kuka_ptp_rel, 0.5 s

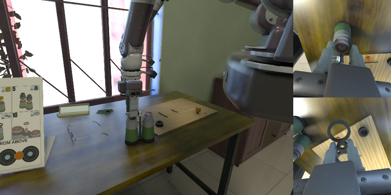R joints -7 55 11 80 0 35 -37, 528 -130 159, -1 0 -100, 70 -72 0, 22. L joints -26 43 33 78 0 27 75, 440 7 132, -1 0 -100, 76 -65 -1, 36. Torso joints 789. Base. Camera 133 481 382, 44 -84 -33, -88 -47 3

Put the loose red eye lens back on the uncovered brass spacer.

R: GRIP(0.0)
L: PTP_REL {A1 -0.01, A2 -1.73, A3 -0.24, A4 1.05, A5 0.01, A6 0.92, A7 0.01}
